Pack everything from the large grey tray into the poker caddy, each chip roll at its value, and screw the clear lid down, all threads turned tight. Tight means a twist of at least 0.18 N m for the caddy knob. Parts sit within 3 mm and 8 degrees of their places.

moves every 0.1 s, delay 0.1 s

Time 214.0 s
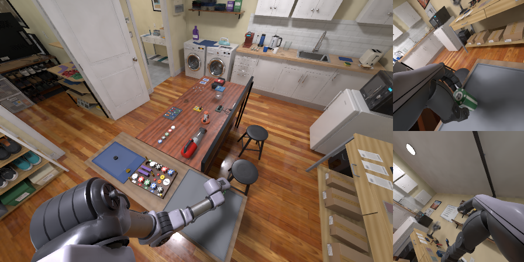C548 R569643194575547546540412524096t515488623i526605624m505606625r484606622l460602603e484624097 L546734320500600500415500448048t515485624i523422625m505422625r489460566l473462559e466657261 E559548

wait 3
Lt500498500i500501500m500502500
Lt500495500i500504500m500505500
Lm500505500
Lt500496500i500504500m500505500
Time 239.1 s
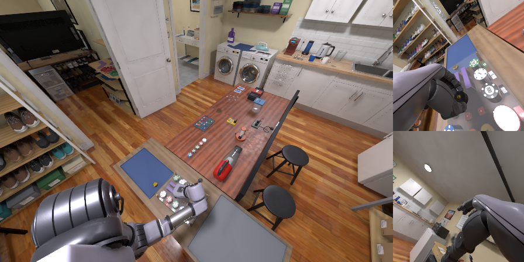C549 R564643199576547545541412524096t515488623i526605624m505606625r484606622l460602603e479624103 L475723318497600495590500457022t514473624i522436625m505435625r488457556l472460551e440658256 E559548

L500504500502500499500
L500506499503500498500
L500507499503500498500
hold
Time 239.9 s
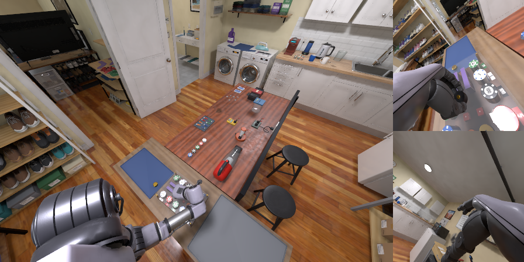C549 R564643199576547545541412524096t515488623i526605624m505606625r484606622l460602603e479624103 L475723318500600500590500457022t514473624i522437625m505435624r488457556l472460551e439658254 E559548

Lt501494498i500503499m500503499
Lt500501500i500499500m500500501
Lm500499500
Lt500501500i500499500
Li500499500m500499500
L499501498t500504500i500497500m500498500
L499498498t501508500i501491500m500493500r500501503l500501502
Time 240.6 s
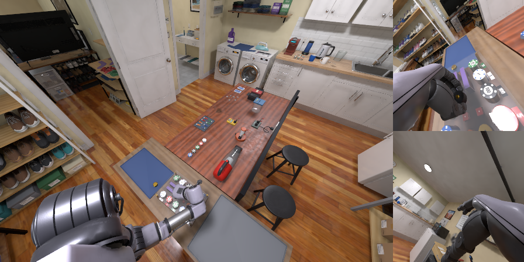C549 R564642199576547545541412524096t515488623i526605624m505606625r484606622l460602603e479624103 L475724318500600500590500457026t514474623i522435625m505433625r488457556l472460551e439658254 E559548

L499497498t501510500i501487500m500489500r500501505l501502505
Lt501505501i501491501m500493501r500501505l501503506
Li500497501r500501505l500502505
Lm500501500r500501505l500500504
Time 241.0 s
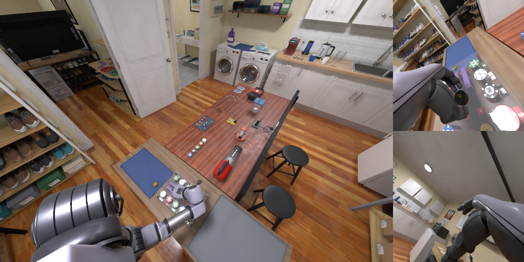C549 R564642199576547545541412524096t515488623i526605624m505606625r484606622l460602603e479624103 L475723318500600500590500457046t515483624i523423625m505423625r488458561l473462556e438658253 E559548

Lt500499500r500501504l500500502
hold
Lr500501501l500500501
hold
hold
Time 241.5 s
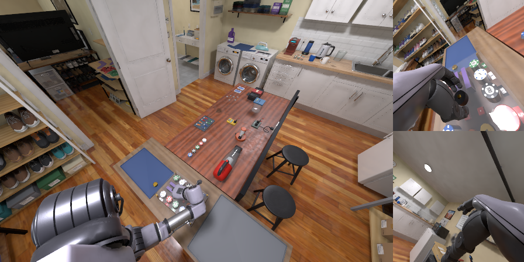C549 R564642199576547545541412524096t515488623i526605624m505606625r484606622l460602603e479624103 L475723318500600500590500457043t515482624i523424626m505424625r489460566l473462560e438658253 E559548

Lt500497500i500504500m500503500
Lt500495500i499506500m500505500
Li499506500
Lt500496500i499506500m500504500
Lt500496500i499506500m500504500
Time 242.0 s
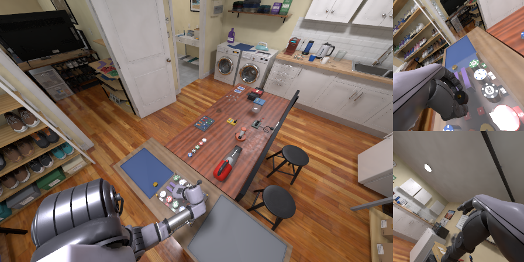C549 R564642199576547545541412524096t515488623i526605624m505606625r484606622l460602603e479624103 L475723318500600500590500457033t515478624i522431626m505429625r489460566l473462560e438658253 E559548

Lt500496500i499506499m500504500
Lt500496500i499507499m500504500
Lt500501500i500501499m500505500
Lt500501500
Lt500495499i500504499m500501499
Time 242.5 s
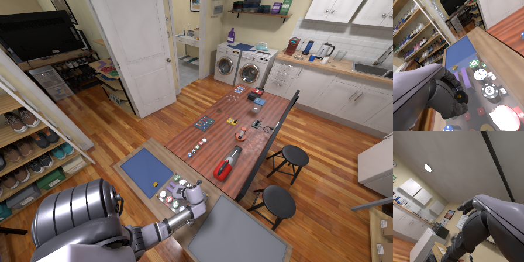C549 R564642199576547545541412524096t515488623i526605624m505606625r484606622l460602603e479624103 L475723318500600500590500457027t515476624i522434625m505435626r489460566l473462560e438658253 E559548

Lt501485496i499509498m500505497r500499498l500500498
Lt502480495i499511498m500508497r500500497
L501499500i499510497m500508497r500500497l500500497
L500496500i499510497r500500497
L500494500r500500497l500500498
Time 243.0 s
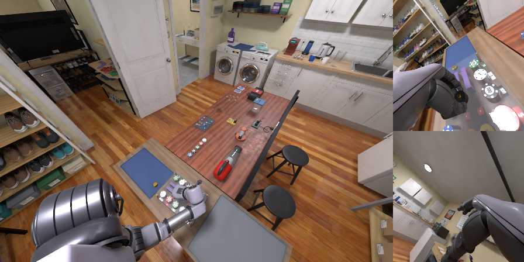C549 R564643199576547545541412524096t515488623i526605624m505606625r484606622l460602603e479624103 L475723318500600500590500457023t515473624i522435625m505435625r489460562l473462557e438658253 E559548

L500492500t502481494i499512496m500509496r500500497l500500498
L500494500t501483495i499511497m500508497r500500497l500500498
Lt501480494i499512496m500509496r500499497l500500498
L500498500t502478493i499513496m500510496r500499497l500499498
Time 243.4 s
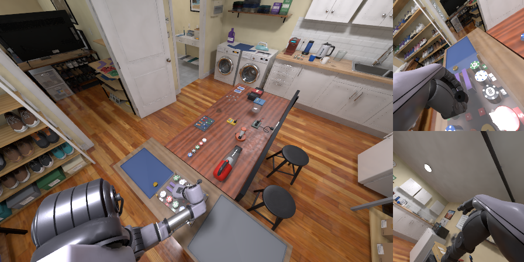C549 R564642199576547545541412524096t515488623i526605624m505606625r484606622l460602603e479624103 L475721318500600500590500457023t515473624i522435625m505435625r488459558l473462554e438658253 E559548

Lt502476492i499514496m500511496l500499498
Lr500499499l500499498
Li499514495r500499499l500499498
Lr500498499
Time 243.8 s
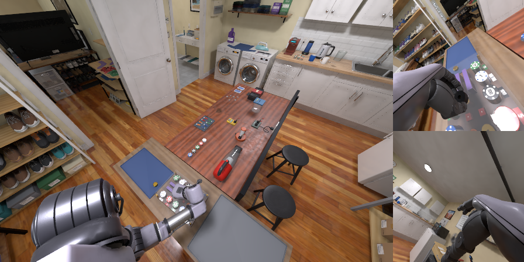C549 R564642199576547545541412524096t515488623i526605624m505606625r484606622l460602603e479624103 L475720318500600500590500457023t515473624i522436626m505435625r488458556l473461552e438658253 E559548

L500499499
hold
hold
L500500499501497500500
L500501499503495499500
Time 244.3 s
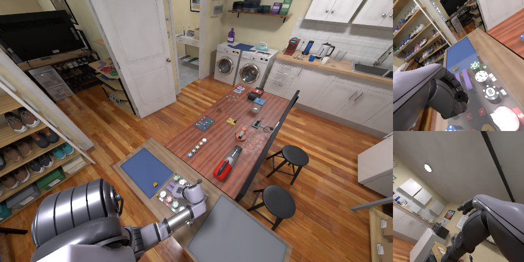C549 R564642199576547545541412524096t515488623i526605624m505606625r484606622l460602603e479624103 L475720318500600500590500457023t515473624i522436625m505435625r488457556l472461551e438658253 E559548

L500502499503494499500
L500502499503495499500
L500502500
L500501500501501499500
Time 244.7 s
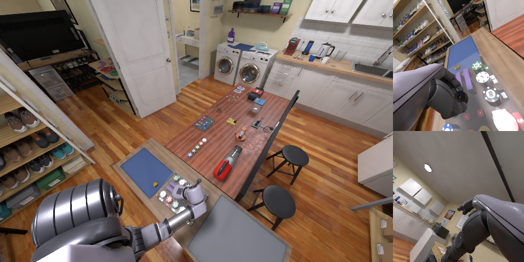C549 R564642199576547545541412524096t515488623i526605624m505606625r484606622l460602603e479624103 L475721318501600505593500464023t515473624i522436625m505435625r488457556l472461551e439658253 E559548

L500500500500504500500
L500500500500505500500
hold
hold
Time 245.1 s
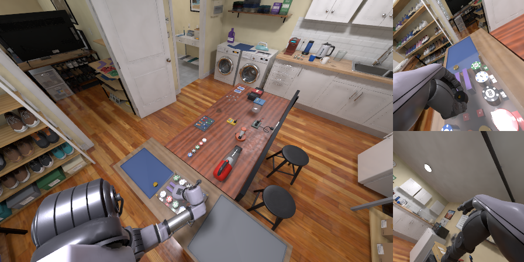C549 R564642199576547545541412524096t515488623i526605624m505606625r484606622l460602603e479624103 L475722318502600505591500460023t514473624i522436625m505435625r488457556l472461551e438658252 E559548

L500500500500498500500
L500500500500496500500
L500500500500496500500
L500499500500497500500
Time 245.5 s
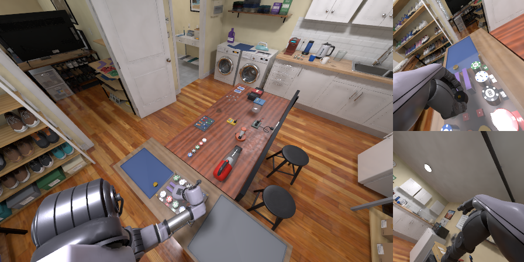C549 R564642199576547545541412524096t515488623i526605624m505606625r484606622l460602603e479624103 L475722318502600505593500463023t514473624i522436625m505435625r488457556l472461551e439658253 E559548

L500500500500499500500
L500500500500502500500t504476492l500499500
L500500499500504500500
L500499499500504500500
